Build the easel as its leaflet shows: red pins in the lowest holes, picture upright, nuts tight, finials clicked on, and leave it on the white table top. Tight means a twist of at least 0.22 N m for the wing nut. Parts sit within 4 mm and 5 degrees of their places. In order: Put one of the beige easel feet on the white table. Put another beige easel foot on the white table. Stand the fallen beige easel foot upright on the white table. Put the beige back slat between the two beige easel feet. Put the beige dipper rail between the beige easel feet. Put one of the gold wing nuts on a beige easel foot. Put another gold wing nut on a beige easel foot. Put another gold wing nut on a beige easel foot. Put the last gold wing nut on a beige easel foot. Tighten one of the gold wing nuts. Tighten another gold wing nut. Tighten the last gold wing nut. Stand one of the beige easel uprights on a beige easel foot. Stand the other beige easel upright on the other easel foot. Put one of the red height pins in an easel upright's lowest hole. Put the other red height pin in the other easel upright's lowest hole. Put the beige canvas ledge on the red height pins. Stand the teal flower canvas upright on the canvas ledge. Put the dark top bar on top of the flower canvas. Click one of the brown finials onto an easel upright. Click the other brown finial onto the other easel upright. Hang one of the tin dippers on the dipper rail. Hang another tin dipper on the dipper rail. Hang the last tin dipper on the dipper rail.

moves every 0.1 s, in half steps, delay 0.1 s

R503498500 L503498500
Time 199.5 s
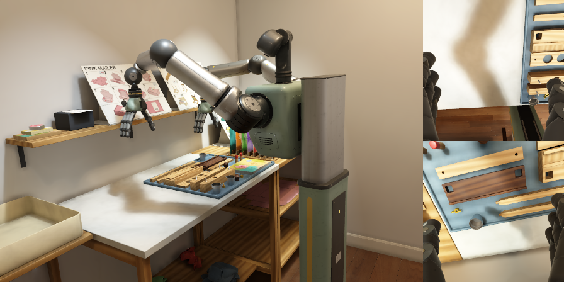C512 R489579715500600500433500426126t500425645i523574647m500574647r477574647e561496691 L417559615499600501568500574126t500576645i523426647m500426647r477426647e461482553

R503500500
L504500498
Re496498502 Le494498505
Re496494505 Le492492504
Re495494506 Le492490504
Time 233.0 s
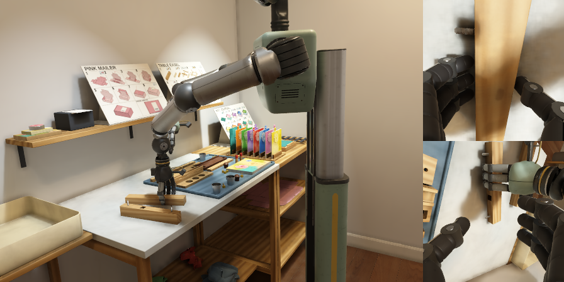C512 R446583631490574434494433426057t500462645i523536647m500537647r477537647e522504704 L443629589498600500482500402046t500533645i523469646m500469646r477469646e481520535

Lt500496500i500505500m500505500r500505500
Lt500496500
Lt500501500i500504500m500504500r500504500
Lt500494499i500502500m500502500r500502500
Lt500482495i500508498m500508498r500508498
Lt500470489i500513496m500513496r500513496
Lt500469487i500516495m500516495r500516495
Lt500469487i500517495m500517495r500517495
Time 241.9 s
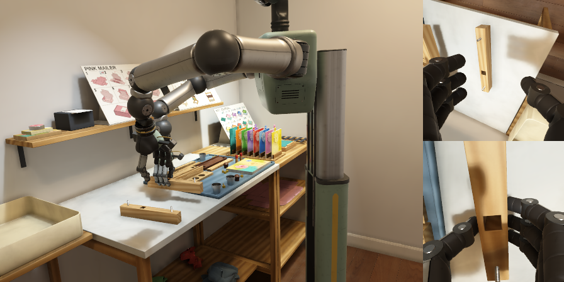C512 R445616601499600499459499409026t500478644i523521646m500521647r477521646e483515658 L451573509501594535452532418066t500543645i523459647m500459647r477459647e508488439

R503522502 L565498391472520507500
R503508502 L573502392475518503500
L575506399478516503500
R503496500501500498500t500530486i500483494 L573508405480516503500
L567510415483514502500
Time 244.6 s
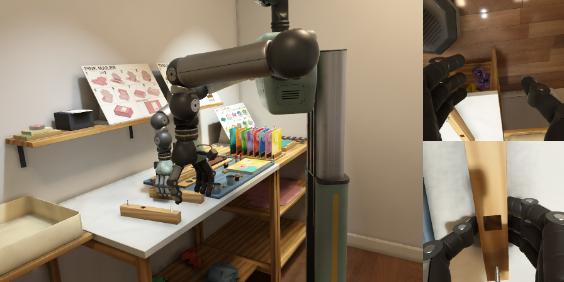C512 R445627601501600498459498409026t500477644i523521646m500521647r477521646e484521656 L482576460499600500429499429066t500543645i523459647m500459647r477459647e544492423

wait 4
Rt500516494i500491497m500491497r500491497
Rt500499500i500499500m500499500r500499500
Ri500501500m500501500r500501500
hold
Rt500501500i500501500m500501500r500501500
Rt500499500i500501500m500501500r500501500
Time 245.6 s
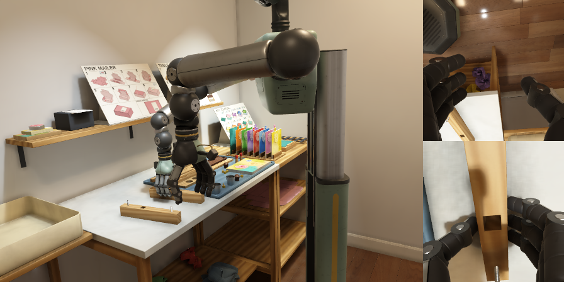C512 R445627601501600497459498409030t500475645i523523647m500523647r477523647e484521656 L482576460499600500429499429066t500543645i523459647m500459647r477459647e544492423

Rt500496500i500505500m500505500r500505500
Rt500491500i500508500m500509500r500509500
R502498501m500507500r500507500
Rt500496500
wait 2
R502486501
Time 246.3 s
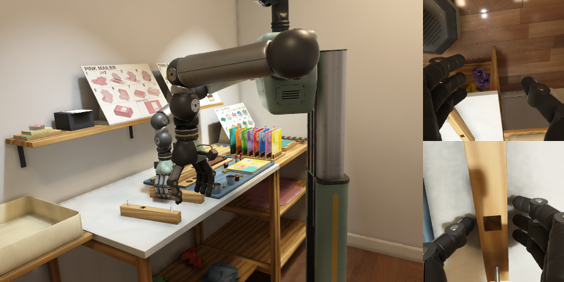C512 R445627601501600497459498409046t500468645i523531647m500531647r477531647e484521656 L482576460499600500429499429066t500543645i523459647m500459647r477459647e544492423

R502464501
R503450522500506500500e499468522
R505448556500518500500
R506454588500528500500
R509466610501536498500
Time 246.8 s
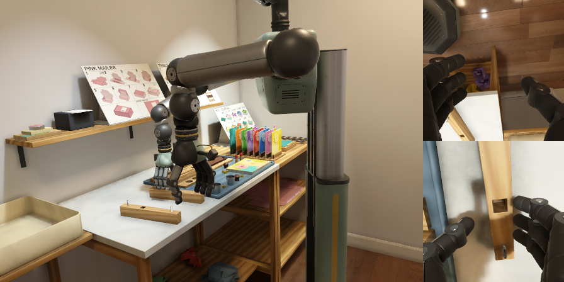C512 R446616609500600498451498413046t500468645i523531647m500531647r477531647e487514667 L482576460499600500429500429066t500543645i523459647m500459647r477459647e544491423

R509472620501540498500
R513476621501542498500
R522480620501544498500
R533484615500546500500e561478572
R544486614500546500500e568478569
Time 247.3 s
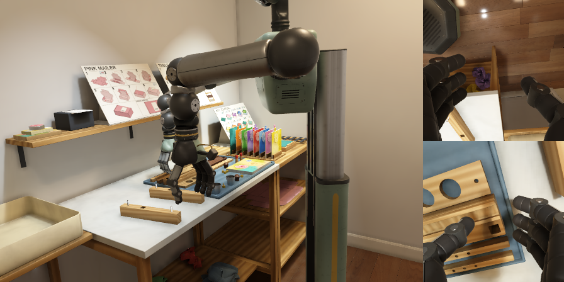C512 R449610641501600498422499438046t500468645i523531647m500531647r477531647e502509689 L482576460499600500429499429066t500543645i523459647m500459647r477459647e544491423

R551488614501548498500
R558492612501548498500
R562494610503550500500
R567496604501548498500
R571498602500550500500
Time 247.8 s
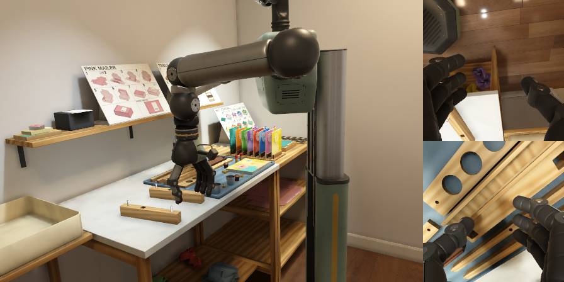C512 R464608671500600499402500480046t500468645i523531647m500531647r477531647e525505705 L482576460499600500429499429066t500543645i523459647m500459647r477459647e544491423

R574500597502548501500
R582504593503548500500
R590508584500548500500
R598512572500546500500
R601516565500544500500
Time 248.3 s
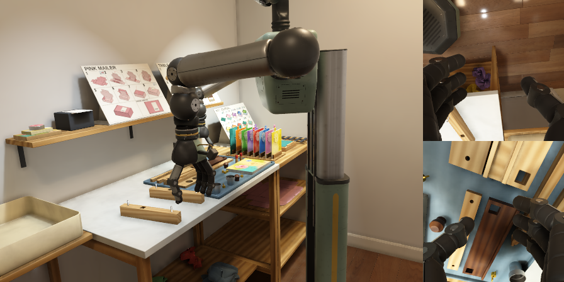C512 R486609697500600499403500526046t500468645i523531647m500531647r477531647e550499713 L482576460499600500429499429066t500543645i523459647m500459647r477459647e544491423

R595518557500540500500
R580524546500532500500
R562534535500524500500
R540538520500516500500
R520532510502508501500
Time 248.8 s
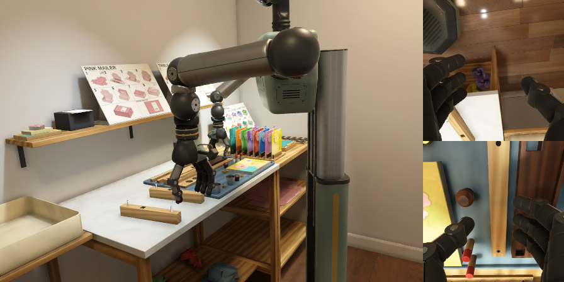C512 R507617710500600499416501554046t500468645i523531647m500531647r477531647e562494714 L482576460499600500429499429066t500543645i523459647m500459647r477459647e543491423

R508520503
R503508500
hold
hold
hold
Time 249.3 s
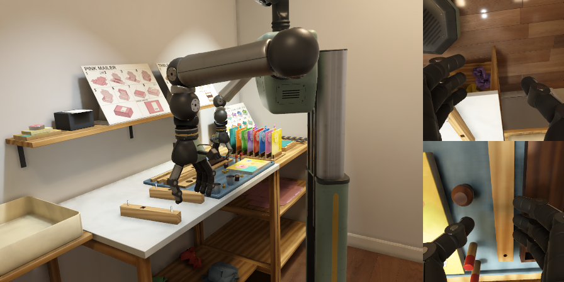C512 R508621710500600500417500556046t500468645i523531647m500531647r477531647e561495714 L482576460499600500429499429066t500543645i523459647m500459647r477459647e543491423

hold
hold
R500500497
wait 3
R492514504500502497500i500499500m500499500r500499500
R484528508t500506499i500496499m500496499r500496499
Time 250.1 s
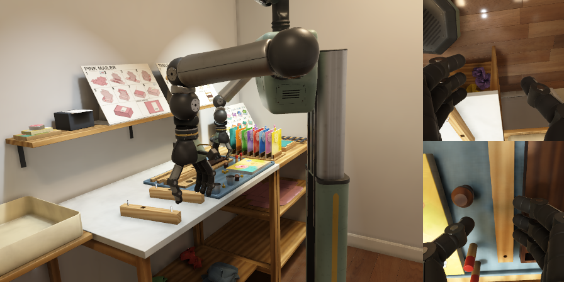C512 R508621710500600500417500556046t500468645i523531647m500531647r477531647e559496714 L482576460499600500429499429066t500543645i523459647m500459647r477459647e543491423

R490530503t500501500i500498500m500498500r500498500
R505526496t500504500i500498500m500497500r500498500
R514522491t500511497i500494499m500494499r500494499
R517516491t500500501i500499500m500499500r500499500
Rt500498501i500501500m500501500
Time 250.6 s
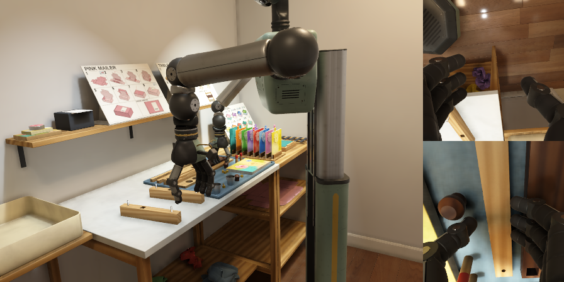C512 R507629710501600500417501556034t500475644i523526646m500526646r477526646e556499714 L482576460499600500429499429066t500543645i523459647m500459647r477459647e544491423

R505502496t500495501
hold
hold
Rt500502500i500499500m500499500r500498500
Rt500505500i500496500m500495500r500495500
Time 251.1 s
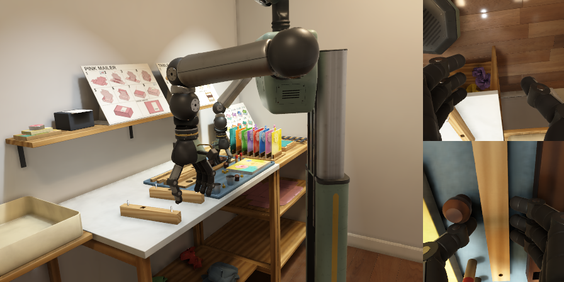C512 R508630709501600500417501556039t500471645i523528646m500528646r477527647e556499714 L482576460499600500429499429066t500543645i523459647m500459647r477459647e543491423

hold
Rt500505500i500496500m500495500r500495500
Rt500505500i500496500m500495500r500495500
Rt500505500i500496500m500495500r500495500
Rt500499500i500496500m500500501r500499500
Rt500501500i500501500m500499500
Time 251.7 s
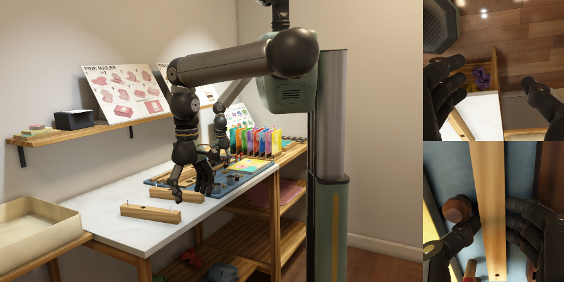C512 R508630709501600500417501556027t500476645i523522646m500521647r477521647e556499714 L482576460499600500429499429066t500543645i523459647m500459647r477459647e543491423

Rt500508498i500498500m500496499r500496499
R502500501t500515495i500495499m500493498r500493498
Rt500518493i500491497m500491497r500490497
Rm500491497
R503496500t500517494i500491497m500490497r500490497
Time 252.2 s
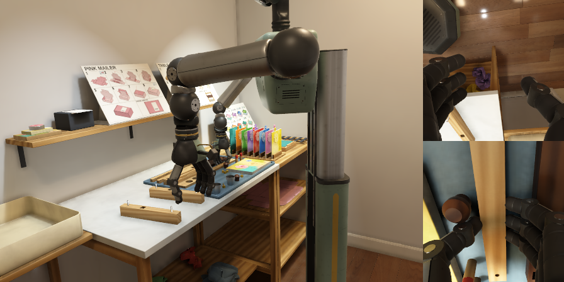C512 R508630709501600500417501556025t500478645i523521646m500521647r477520647e556499714 L482576460499600500429499429066t500543645i523459647m500459647r477459647e543491423

R503474500
R500448500
R500428497500498500500
R496418489500492500500
R473438459500470500500
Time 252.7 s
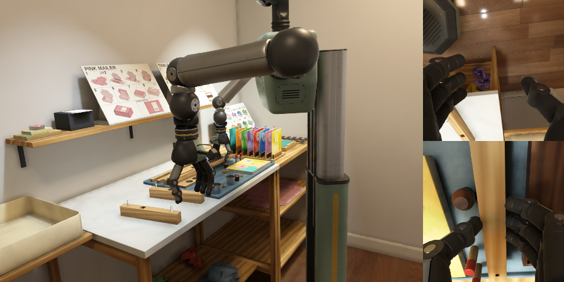C512 R508618709501600500417501555025t500478644i523521646m500521647r477520647e563493714 L482576460499600500429499429066t500543645i523459647m500459647r477459647e543491423

R449466428500446500500
R437486411500432500500
R436492409500430500500
R436492406500430500500e419530491
R439490405500430500500e414524484
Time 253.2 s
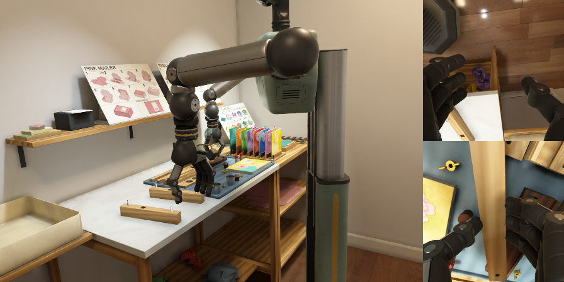C512 R493611689500600500400500504025t500478644i523521646m500521647r477520647e549500713 L482576460499600500429499429066t500543645i523459647m500459647r477459647e543491423

R438488410500430500500e413526479
R442494408498430499500e411530472
R439494408500430500500e410528466
R436492409500430500500e408522460
R436490409500432500500e406518451
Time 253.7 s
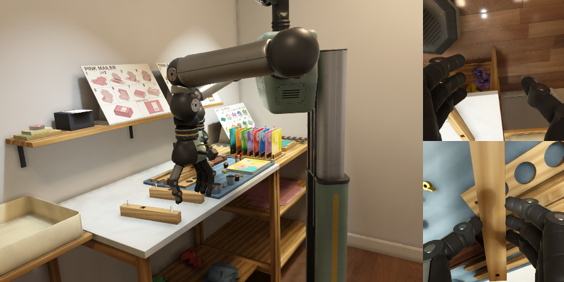C512 R476609663500600501420501441025t500478644i523521646m500521647r477520647e525506705 L482576460499600500429499429066t500543645i523459647m500459647r477459647e544491423

R438490407499430502500e408514445
R438492407499430502500e411510439
R440492411500430500500e408498430
R438492410500430500500e410484424
R436490409499430502500e418484420
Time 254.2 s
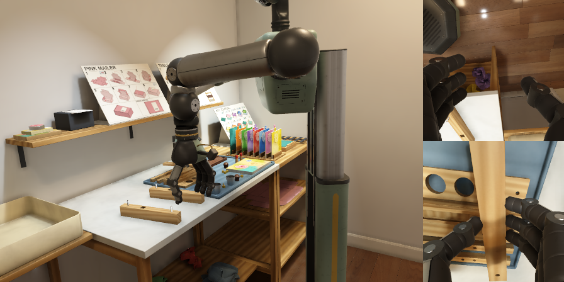C512 R459607638500600500474501403025t500478644i523521646m500521647r477520647e500507687 L482576460499600500429499429066t500543645i523459647m500459647r477459647e544491423

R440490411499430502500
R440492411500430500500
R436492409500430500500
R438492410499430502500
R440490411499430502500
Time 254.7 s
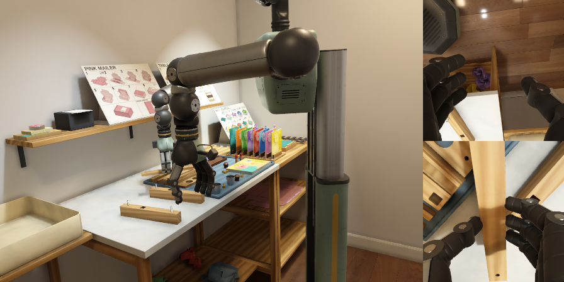C512 R441605613500600500539500408025t500478644i523521646m500521647r477520647e483505663 L482576460499600500429499429066t500543645i523459647m500459647r477459647e544491423

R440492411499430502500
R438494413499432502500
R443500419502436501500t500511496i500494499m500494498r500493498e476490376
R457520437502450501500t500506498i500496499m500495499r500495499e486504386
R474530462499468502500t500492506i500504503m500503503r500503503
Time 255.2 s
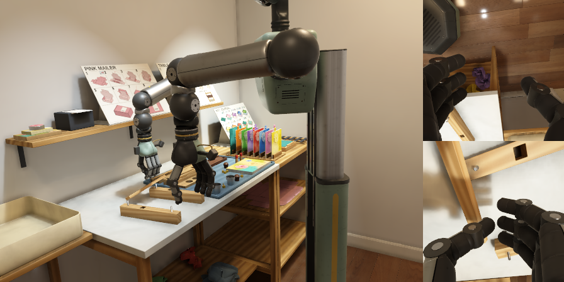C512 R424605589500600500586500448000t500494639i523512644m500511644r477510644e475503632 L482576460499600500429499429066t500543645i523459647m500459647r477459647e544491423

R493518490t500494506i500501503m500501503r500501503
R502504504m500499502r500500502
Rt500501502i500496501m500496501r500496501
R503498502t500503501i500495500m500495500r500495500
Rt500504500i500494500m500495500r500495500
